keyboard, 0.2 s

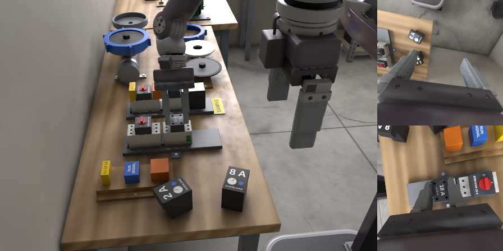R -42 508 668, 5 83 -55, -100 0 -9, 34. L 127 276 371, 0 100 0, 8 0 -100, 94. Base. Camera 590, -2 62 78, 100 3 0

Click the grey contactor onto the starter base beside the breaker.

R> a2 r5 x10 L> a1
